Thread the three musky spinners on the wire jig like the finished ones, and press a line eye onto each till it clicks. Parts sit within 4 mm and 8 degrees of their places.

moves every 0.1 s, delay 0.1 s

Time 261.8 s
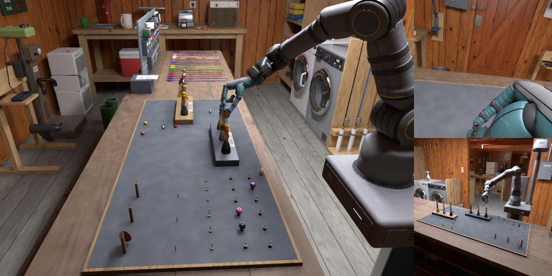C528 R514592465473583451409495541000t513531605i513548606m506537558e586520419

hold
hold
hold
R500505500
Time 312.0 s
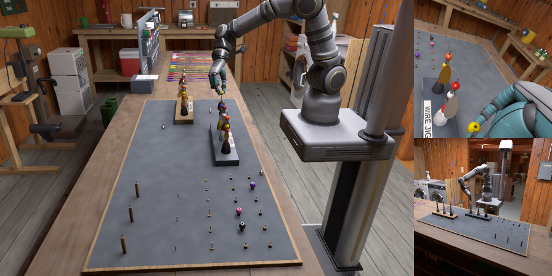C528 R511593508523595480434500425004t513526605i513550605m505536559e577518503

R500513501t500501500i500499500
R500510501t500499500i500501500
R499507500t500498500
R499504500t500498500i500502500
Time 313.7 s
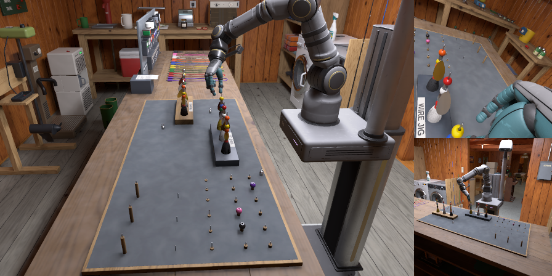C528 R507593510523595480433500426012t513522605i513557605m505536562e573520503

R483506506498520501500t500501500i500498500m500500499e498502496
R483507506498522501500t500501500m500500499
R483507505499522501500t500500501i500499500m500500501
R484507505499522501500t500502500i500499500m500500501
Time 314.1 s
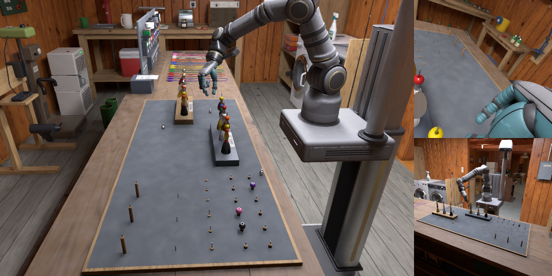C528 R500595512517595472417498444008t513525604i513554605m505536561e571520502

R485507504498522500500t500499500i500500501
R485507505498522500500
R486507505498522500500t500499500
R486507504499522501500
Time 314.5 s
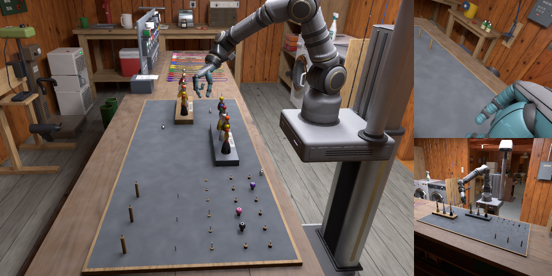C528 R494598514508594466405497469008t513525604i513554606m505536562e572520501

R486508504499522501500
R486508504499522501500
R486508504498522501500
R487507503498522501500
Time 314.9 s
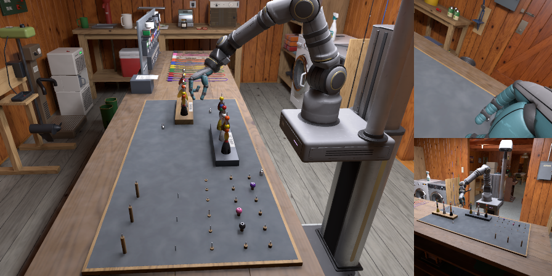C528 R489601515498593464400496497008t513524604i513554606m505536562e573520500

R487507503498522500500
R487508503499522500500
R487509503499522500500e496504489
R487509503499522501500e495505488
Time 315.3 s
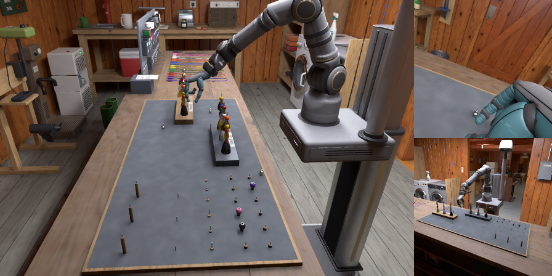C528 R484603516487592464403496525008t513524604i513554606m505536562e573520498

R486509503498522501500
R486509503498521501500
R486509503498521500500
R486510503499522500500
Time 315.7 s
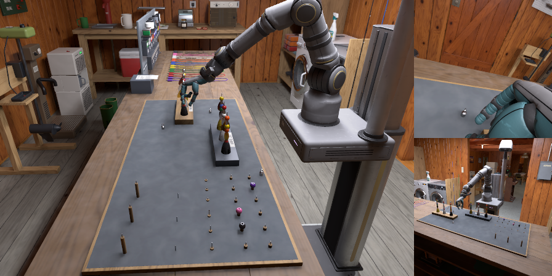C528 R479606517478592466412496547008t513524604i513554606m505536562e571522494

R485510503499522500500
R484511503499522501500
R484511503498522501500
R483512503498522501500
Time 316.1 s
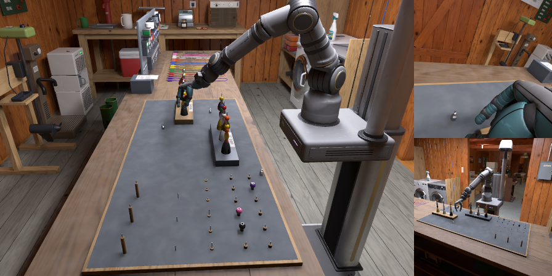C528 R473611519469591473430498572008t513524604i513554606m505536562e567527486

R483511503498522501500
R482511503499521501500
R483512502499520501500
R482515502499516501500
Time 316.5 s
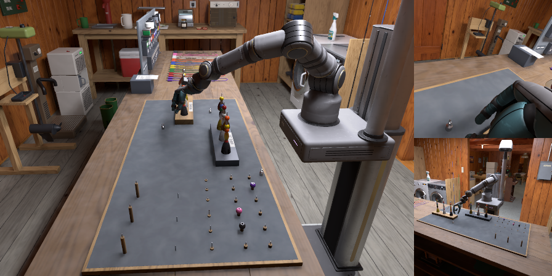C528 R467615520462590480452499588008t513524604i513554606m505536562e561544469

R482516503499513501500
R484515504499508501500
R487512504
R492507502
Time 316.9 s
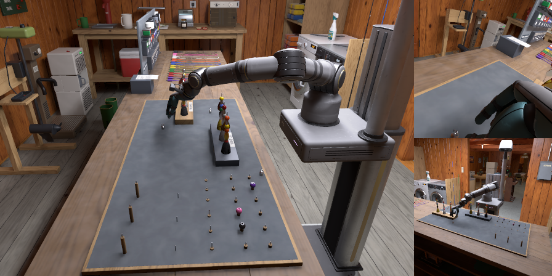C528 R460620521458590486468500595008t513524604i513554606m505536562e556559465

R497503501
hold
hold
hold
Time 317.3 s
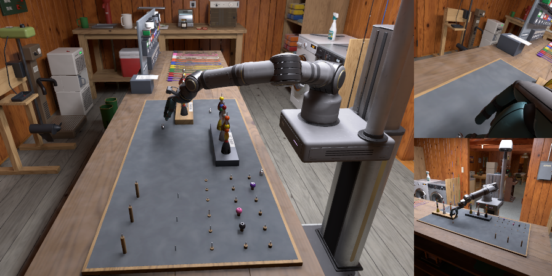C528 R458622521458590486469500595008t513524604i513554606m505536562e554562466

hold
R500500501
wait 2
R498506500
R496512499
R494516499
R494515499
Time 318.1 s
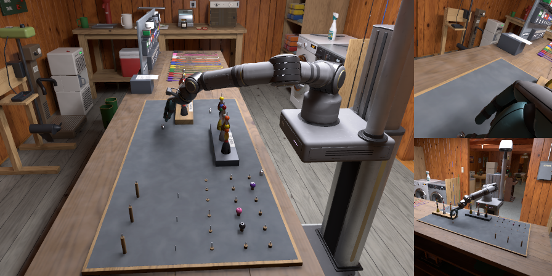C528 R458624521458590486469500595008t513524604i513554606m505536562e554563466

R495512499
R496509499t500503500i500495500
R497506500t500505500i501493500
Ri501493499
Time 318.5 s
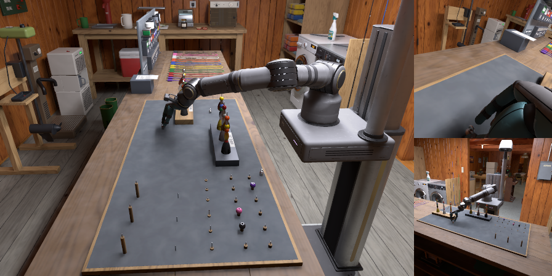C528 R456629520458590486469500595007t513525604i513553606m505536562e552566467

R499501501t500505500i501492499
Rt500504500i501494499
Rt500504500
Rt500505500
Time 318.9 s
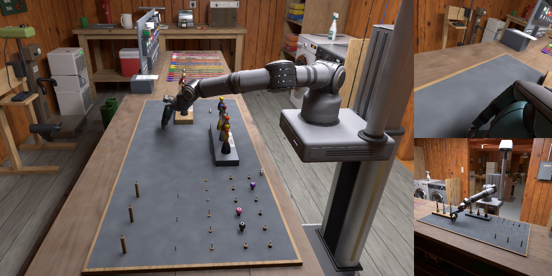C528 R455630520458590486469500595000t513530605i514544605m505536562e552567467

Rt500503499i500498499
Rt500504498i500496498m500500498
Rt500505498i500494498m500500497
hold
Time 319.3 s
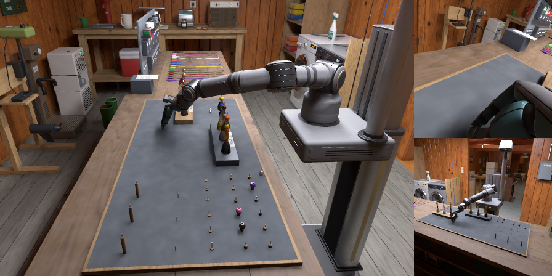C528 R455630520458590486469500595000t513532605i514544605m505536562e552567467

Rt501505499m500500497
hold
R501495500
R504490501
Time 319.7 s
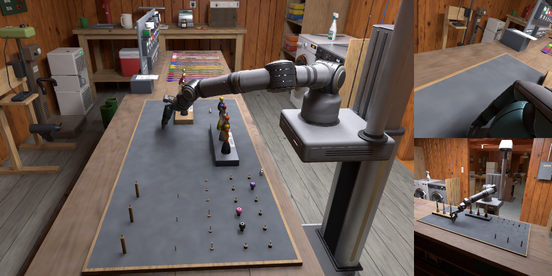C528 R455630520458590486469500595000t512532604i514543605m505536559e552567467

R511484501m500501499
R519480502e513482491
R529475502e520474488
R537472503e526468487
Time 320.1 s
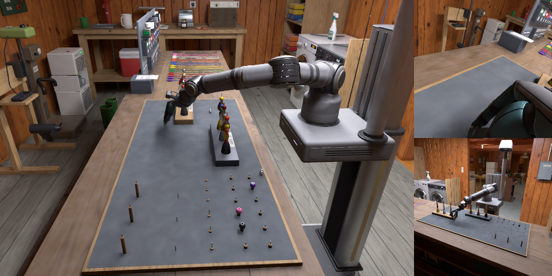C528 R459625520458590486469500595000t512532605i514543605m505537557e554562465

R545469503e533462488
R549468504
R547471503
R541475503
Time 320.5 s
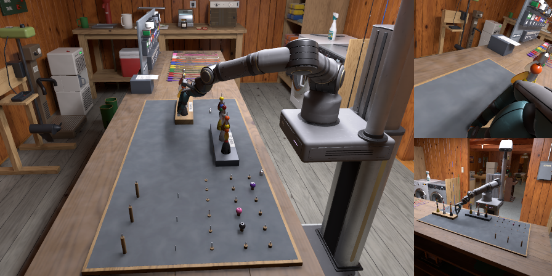C528 R474614521457589486469500595000t512532605i514543605m505537557e565549461

R531481503
R522486502
R512492502
hold
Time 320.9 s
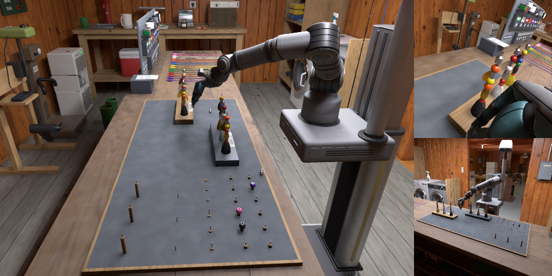C528 R486607522458590486469500595000t512532605i514543605m505537557e576541460

hold
hold
hold
hold
B499497500
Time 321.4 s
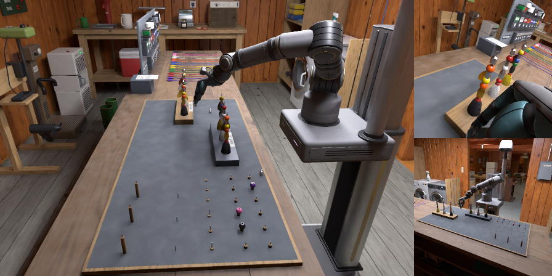C528 R488606522458590486469500595000t512532605i514543605m505537557e577540459

B495489500
B489478500
B483466499
B479456499
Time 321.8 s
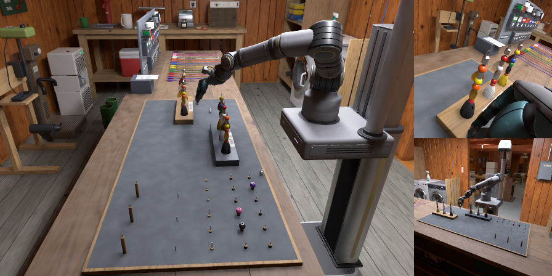C528 R490606528458590486469500595000t512532605i514543605m505537557e579540464

B476449499
B473445499
B472443499
B473443500
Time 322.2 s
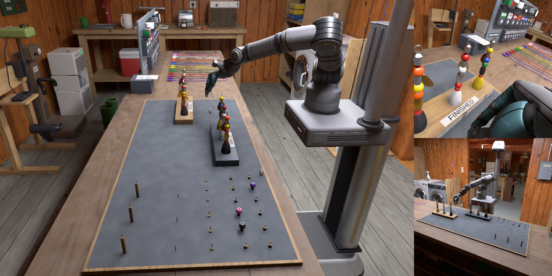C528 R500606552458590486469500595000t512532605i514543605m505537557e588540486

R500500500 B475446500
B477453499
B481461499
B486471500
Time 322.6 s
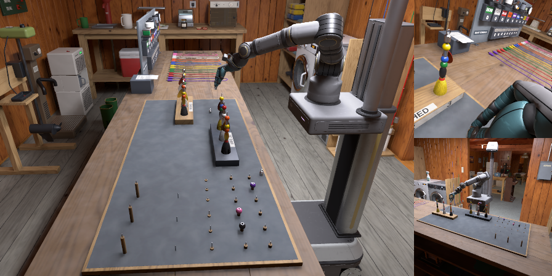C528 R509606573458590486469500595000t512532605i514543605m505537557e598540509

B492483500
hold
hold
hold
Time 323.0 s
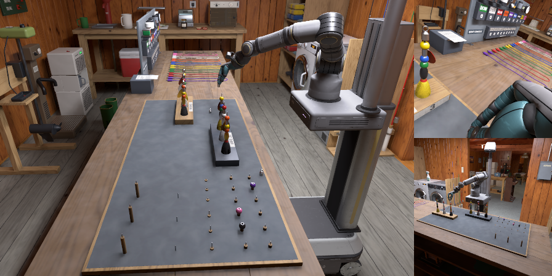C528 R513606581458590486469500595000t512532605i514543605m505537557e602540518

hold
hold
hold
R500497497
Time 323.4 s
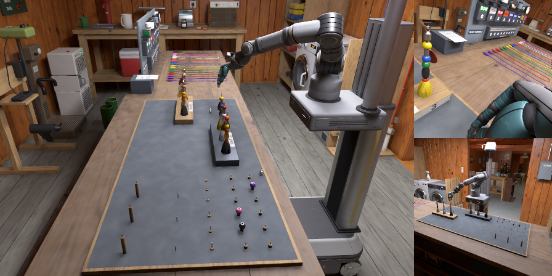C528 R512606580458590486469500595000t512532605i514543605m505537557e602540518

R500493492
R500488485500499500500
R500484478500497500500
R499480469500493500500
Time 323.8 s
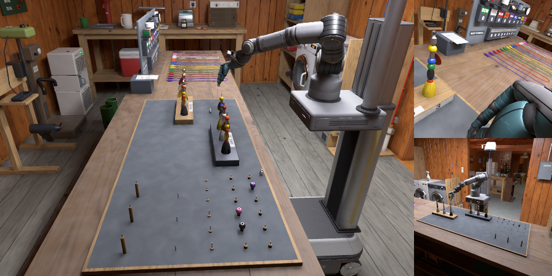C528 R512603577458590486468500595000t512532605i514543605m505537557e604541516

R499478461500489500500
R499478454500484500500
R500478451500481500500
R500479450499479499500
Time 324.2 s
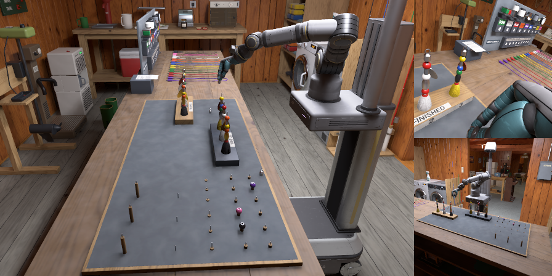C528 R512595562460590480455499589000t512532605i514543605m505537557e612540513

R499481452499479499500e520485509
R499483455499479500500
R499485457499479500500
R499486458500479500500
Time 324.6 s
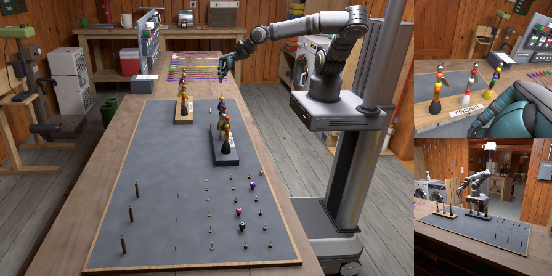C528 R512589544467590470433500574000t512532605i514543605m505537557e620535516

R498488458500479500500
R498489457499479500500
R499490457499479500500
R499491456499479500500
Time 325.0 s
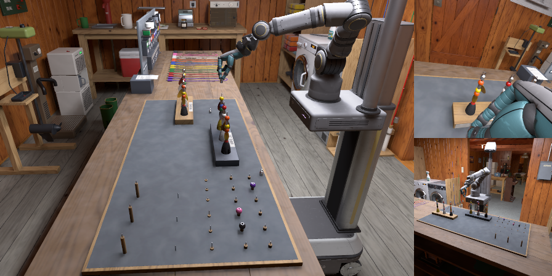C528 R512584527477590463416500554000t512532605i514543605m505537557e623529522

R499493454499479500500
R499496450499479500500e491495507
R498498448500480500500
R498502447500482500500
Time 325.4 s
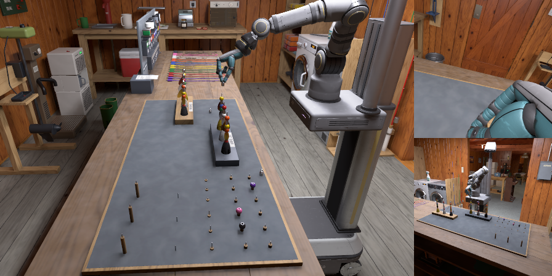C528 R512582509487590457405500530000t512532605i514543605m505537557e621525527

R499504450499484500500
R499507457499490500500
R500508466t502505498i501496499
R500510479
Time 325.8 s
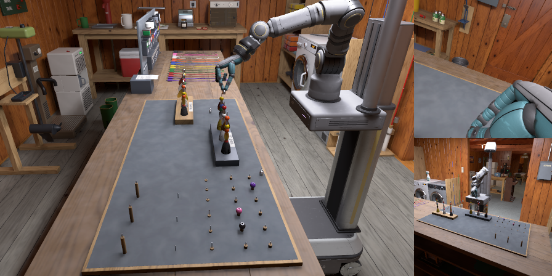C528 R512584492495590456401501513000t513532605i514543605m505537557e617527525

R500509490
R499506498
hold
hold
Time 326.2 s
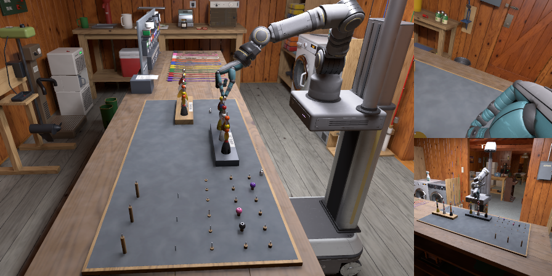C528 R512587487495590456401500513000t513532604i514543606m505537557e616529522

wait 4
R499499502
hold
hold
hold
R500500501
R500502501
R500504501
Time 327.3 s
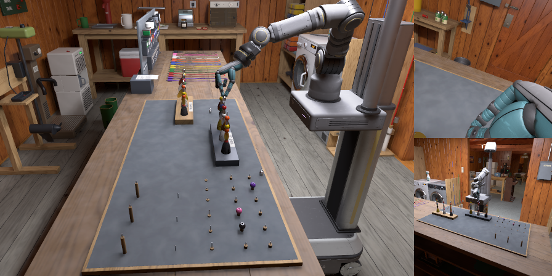C528 R512587487495589456401500513000t513532604i514543606m505537557e616529522

R499505501
R499505501
R500504501
R500503501
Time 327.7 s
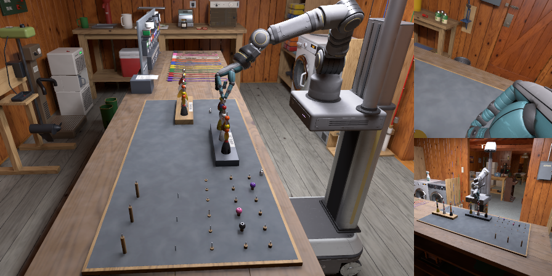C528 R512589487495589456401500513000t513532604i514543606m505537557e616530522

hold
hold
hold
R501501500t501506498i501493497
R501503500t502512496i502487495m500500499
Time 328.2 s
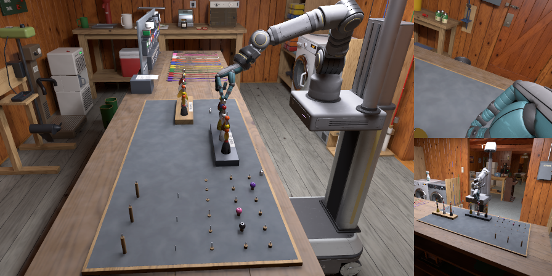C528 R512590487495589456401500513000t513532604i514543606m505537557e615530522

R501506500t502518493i503481491m500500498
R501508501
R501510500t503518493m500500498
R501513500m500500498
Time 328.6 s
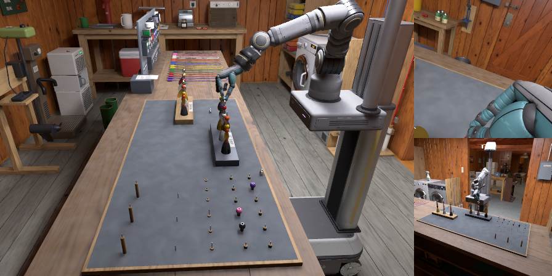C528 R512591487494589455401500513000t513533604i515542605m505537555e615530522

R501514499e498505496
R501514499t502518493e499505495
R500514499
hold
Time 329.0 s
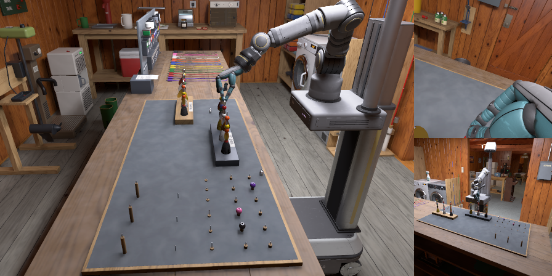C528 R512591487493589455401499513000t514534604i515542605m505537554e615530522

R500510499
R500506499
R500503499
R500500500
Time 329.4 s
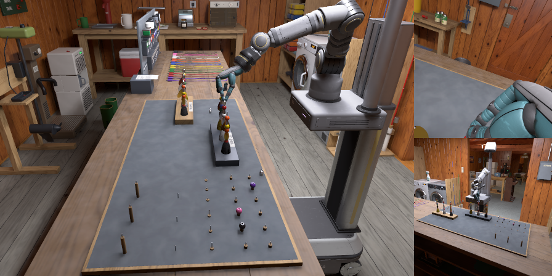C528 R512591487494589455401500513000t513534604i515542605m505537553e615530522

R500498500
R500497500
R500497500
R500497501
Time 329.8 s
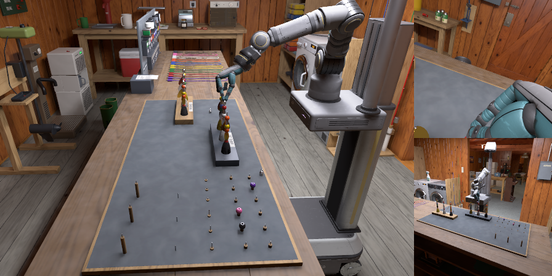C528 R512590487495589456401501513000t512534604i515542605m505537553e616530521

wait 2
R500499501t502509497i501490496
Rt501500500i501500500
Rt500499500i500501500
R500497502t500498500i500501500
R500493504t500498500i500501500
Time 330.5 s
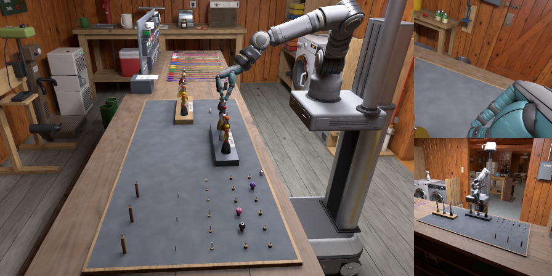C528 R512590487495589456401500513000t511533604i514544606m505537553e616530521

R501488507t500497500i500502500
R503486506t501492500i499510499m500499503
R505488503t502493500m500500505
R510494494500499500500i499508500m500498505
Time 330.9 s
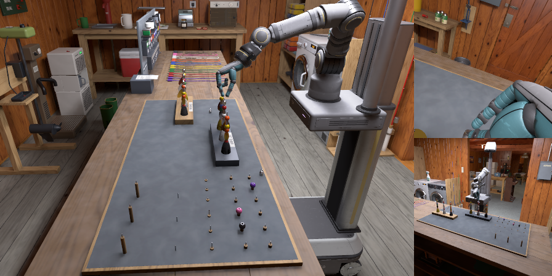C528 R513587488495589456401500513000t511529604i514547606m505537554e617529523

R515501486500498500500t501498500m500500505
R522509477500496500500m500500504
R526516471500494500500
R527523465500492500500e511506492
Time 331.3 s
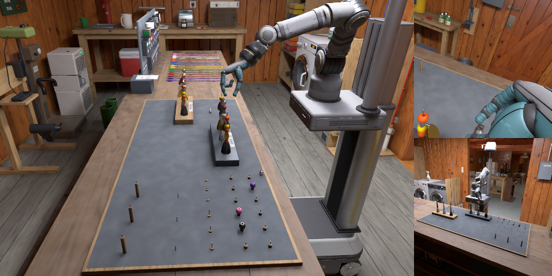C528 R518586484496590456401500510008t513524604i513555606m505536560e621528522

R527529462500491500500m500500501
R524534460500491500500
R522537460500491500500
R519538460500491500500
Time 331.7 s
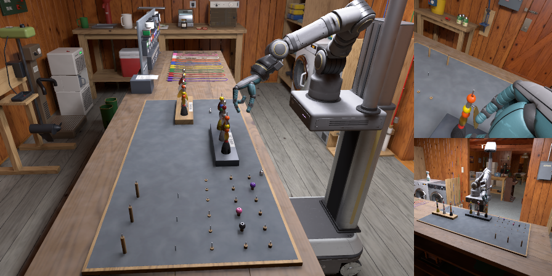C528 R528596470500590456400500500009t513524604i513555606m505536562e624531519

R517539460500491500500
R515537462500493500500
R513535465500494500500
R511530471
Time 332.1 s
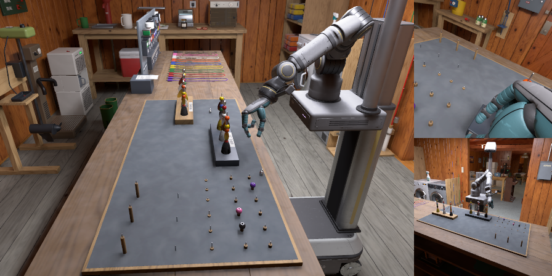C528 R535611455505590457401500489009t513524604i513555606m505536562e621536514

R508525476e499522485
R505518483499499500500e501518488
R503512489e501513492
R501506495e500507496
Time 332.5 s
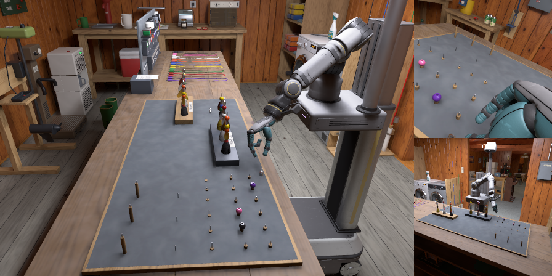C528 R538621445506590457401500486009t513524604i513555606m506536562e620544509

R500502498500500500500e500503499
hold
hold
hold
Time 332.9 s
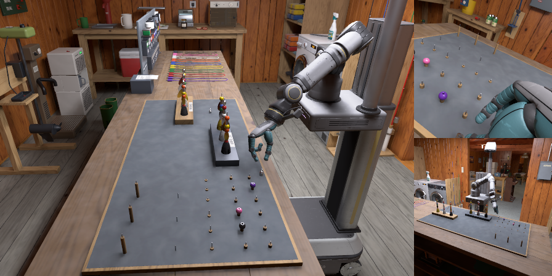C528 R539622443506590457401500485009t513524604i513555606m506536562e620546508

R500505499
R501512496
R501516495
R501515495
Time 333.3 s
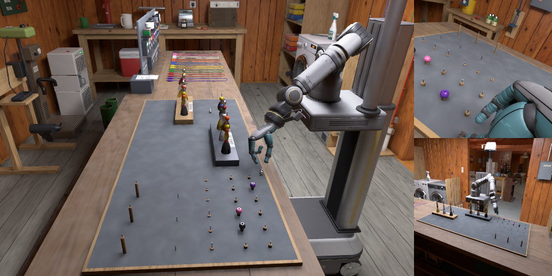C528 R539625442506590457401500486009t513524604i513555606m506536562e620547507

R501512496
R500508496t500503500i500497500
R500506497t500505500i500494500
hold
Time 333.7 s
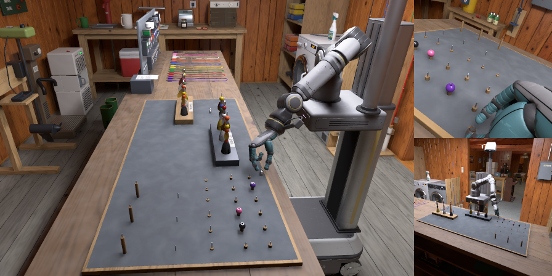C528 R539629441506590457401500486007t513525604i513554606m506536562e619550506

Rt500505500i500494500
Rt500504500i501494500
Rt500504500i501494500
Rt500504500i501494499
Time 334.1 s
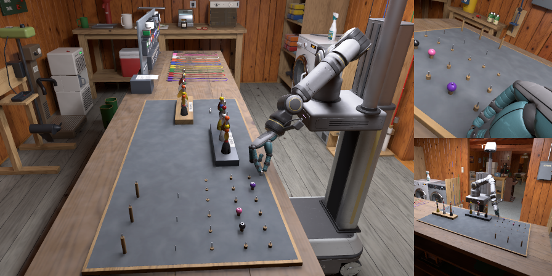C528 R539630440506590457401500486000t513531605i514547606m505536562e619551506

Rt500505500
Rt500501499
Rt500505498i501494498m500500499
Rm500500498
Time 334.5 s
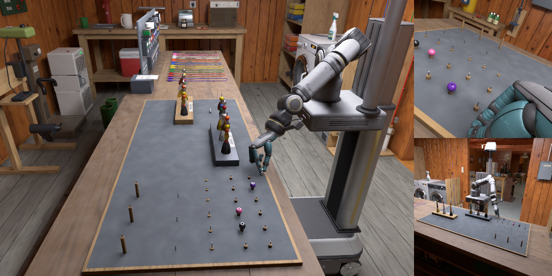C528 R539630440506590457401500486000t513532605i514544606m505536562e619551506

Rm500500497
Ri501494498
R499495502m500500497
R498488503
